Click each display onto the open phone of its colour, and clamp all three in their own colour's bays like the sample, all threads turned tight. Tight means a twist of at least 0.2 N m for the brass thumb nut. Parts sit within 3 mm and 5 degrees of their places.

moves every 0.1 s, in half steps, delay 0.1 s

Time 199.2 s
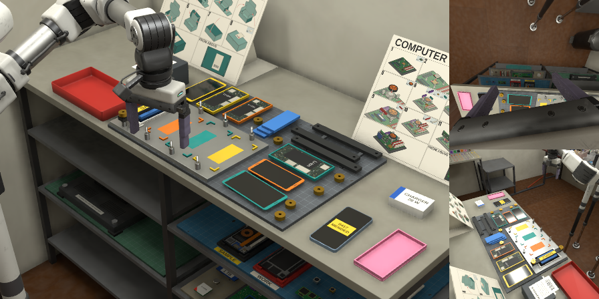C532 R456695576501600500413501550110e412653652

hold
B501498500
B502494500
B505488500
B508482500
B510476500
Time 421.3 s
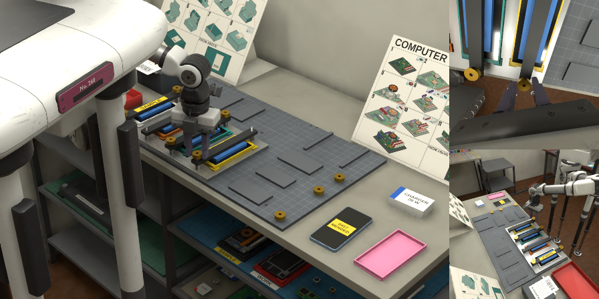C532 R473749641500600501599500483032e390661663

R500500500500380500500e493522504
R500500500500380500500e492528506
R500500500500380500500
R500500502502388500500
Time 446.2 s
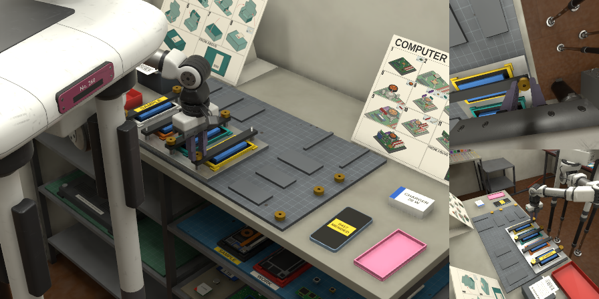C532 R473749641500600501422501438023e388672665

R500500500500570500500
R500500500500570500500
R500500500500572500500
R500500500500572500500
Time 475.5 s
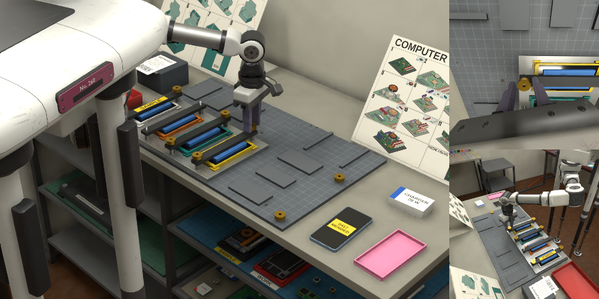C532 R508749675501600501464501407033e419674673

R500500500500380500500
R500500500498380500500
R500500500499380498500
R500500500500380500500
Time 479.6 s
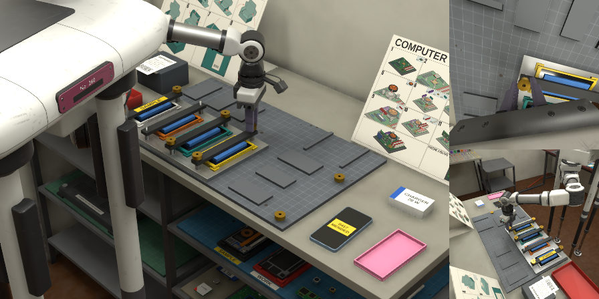C532 R508749675501600501448501414024e419675673

R500500498500620500500
R500500498502620500500
R500500498502620500500
R500500498500622500500
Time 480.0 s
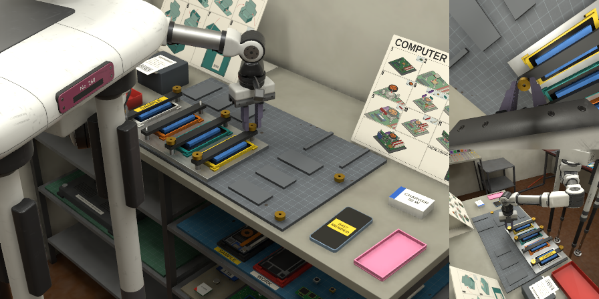C532 R508749675501600501404501471024e419677673

R500500498500622500500
R500500498500620500500
R500500498500620500500
R500500498500620500500
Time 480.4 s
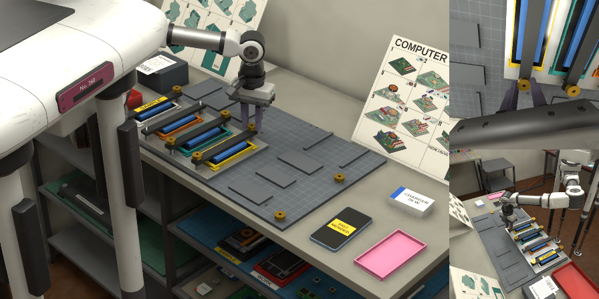C532 R508749675501600501414500552024e418678673

R500500498500620500500
R500500498500612500510
R500500498502574500508
R500500498502532500500
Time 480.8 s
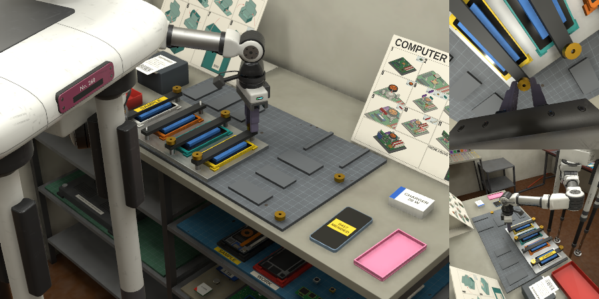C532 R508749675501600501477500597024e418680673

hold
R500500500500492500500
R500500502500452500500
R500500502500410500500
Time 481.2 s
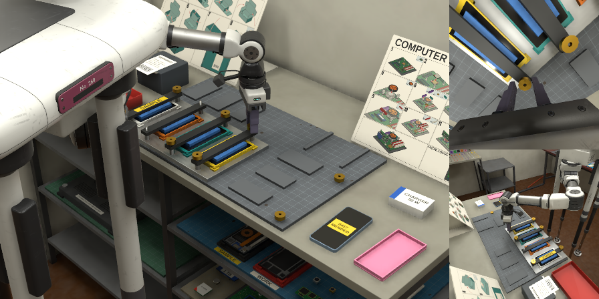C532 R508749674501600501479499598032e418680673

R500500500500386500500
R500500500498380500500
R500500500498380500500e500500500
R500500500498380500500
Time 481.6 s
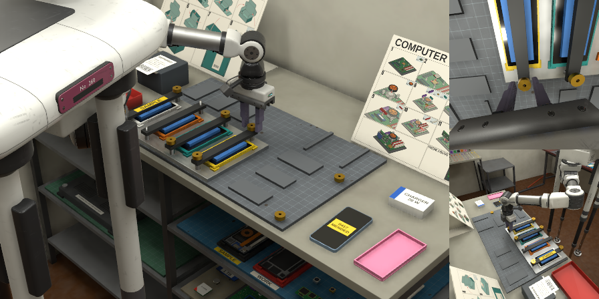C532 R508749675501600501416500555032e419679673

R500500500500380500500
R500500500500380500500
R500500500500380500500
R500500500500380500500
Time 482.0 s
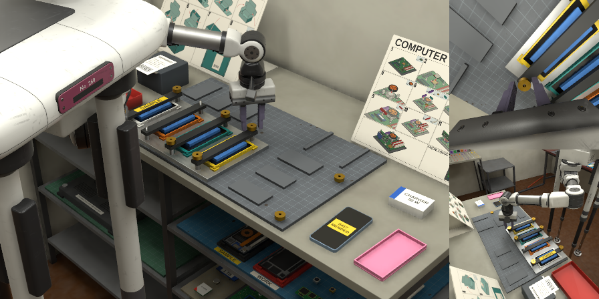C532 R508749675501600501403501475032e419678673

R500500500500380500500
R500500500500380498500
R500500500500380498500
R500500500500380500500
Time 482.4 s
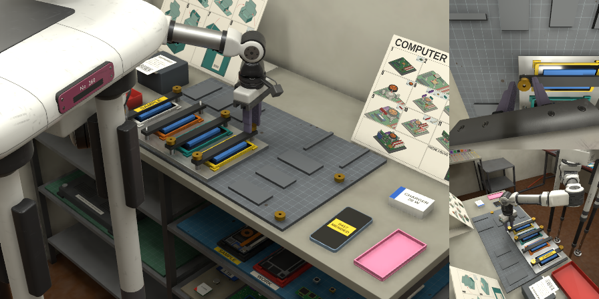C532 R508749675501600501454501411032e419675673

R500500500498380500500
R500500500498378500500
R498500500500378500500
R500500500500380500500
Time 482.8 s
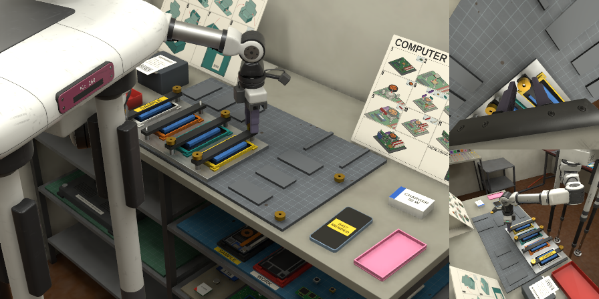C532 R508749675501600500536500407032e420672672

R500500500500380500500e500490498
R500500500500380500500
R500500500500380500500
R500500500500380500500
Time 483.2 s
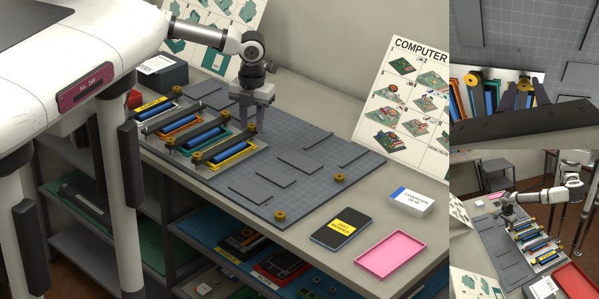C532 R508749675500600501593500464032e420670672

R500500500500380500500
R500500500500380500500
R500500500500380500500
R500500500500380500500
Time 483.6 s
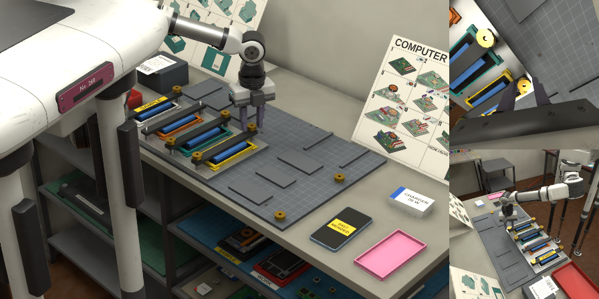C532 R508749675501600501589499545032e421665671

R500500500500380500500
R500498500500388498500
R500500500500426500500
R500500500500468500500
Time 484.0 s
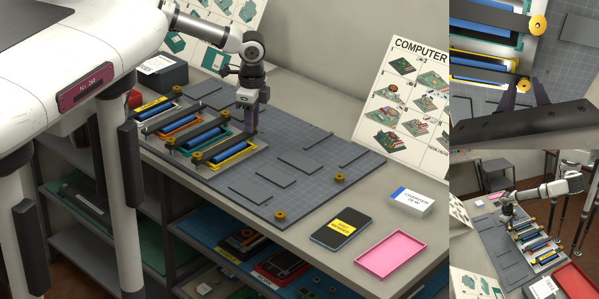C532 R508749675501600501531499595032e423660669

hold
R500500500500500500480
hold
R500500500
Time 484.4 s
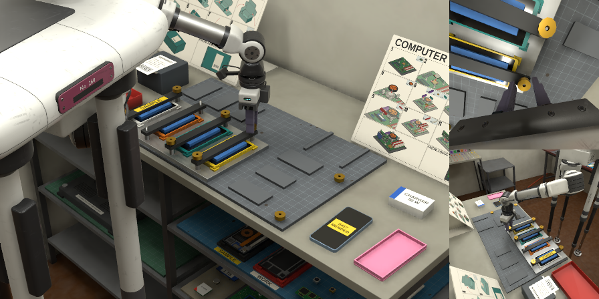C532 R508749675501600501525499597032e423660669

hold
hold
hold
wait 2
R500500500500542500500e493514504
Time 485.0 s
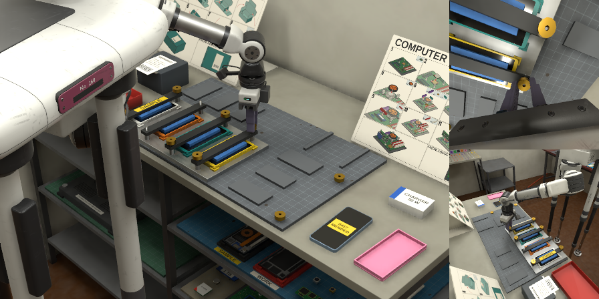C532 R508749675501600501525499597023e423660669

R500500500500582500500
R500500500500604500500
R500500500500606500500
R500500500500606500500
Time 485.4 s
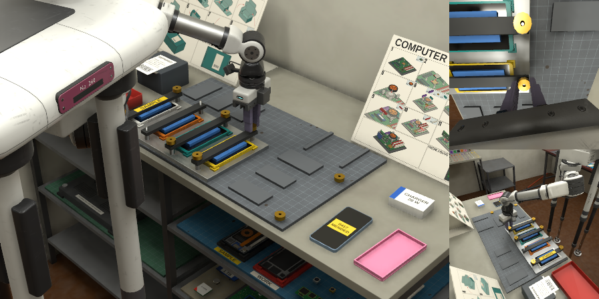C532 R508749675501600501564499577023e422663670

R500500500500606500500
R500500500500606500500
R500500500500606500500
R500500500502606500500
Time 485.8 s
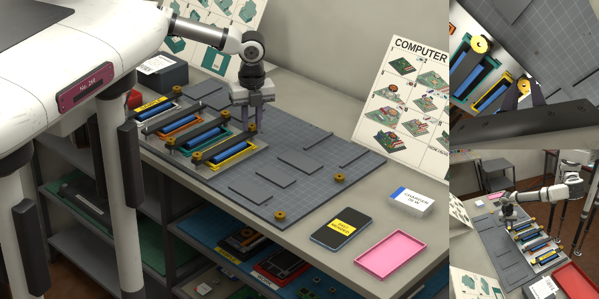C532 R508749675501600501599499513023e421667671

R500500500502606500500
R500500500502606500500
R500500500500606500500
R500500500500606500500
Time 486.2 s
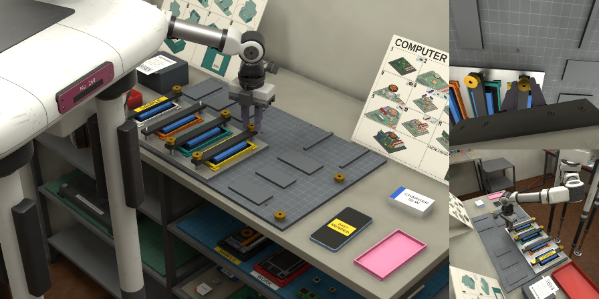C532 R508749675501600501582500443023e420670672

R500500500502606500500
R500500500502606500500
R500500500502604500500
R500500500500592500500
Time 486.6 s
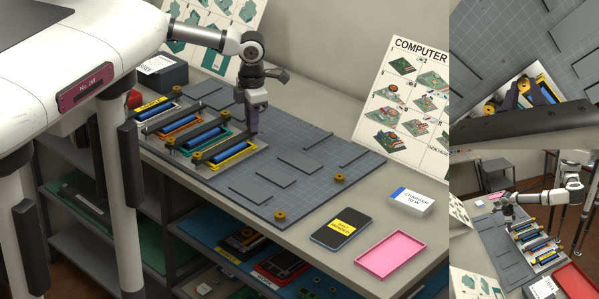C532 R508749675501600501523501403023e419673672

R500500500500580500500
R500500498502572500500
R500500498502570500500
R500500498500570500500
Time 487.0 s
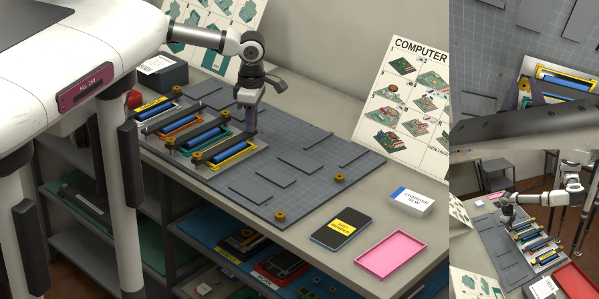C532 R508749675501600501465501406023e419675673

R500500498500570500500
R500500498500570500500
R500500498500570500500
R500500498500570500500
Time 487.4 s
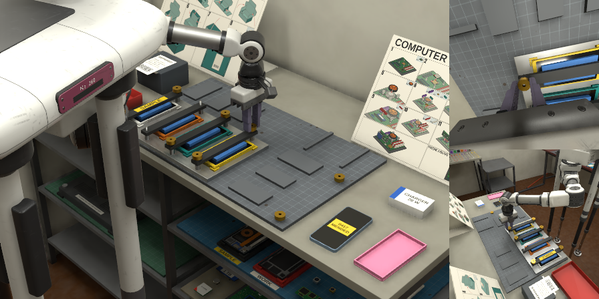C532 R508749675501600501425501433023e419676673

R500500498500568500500
R500500500500490500500
hold
hold
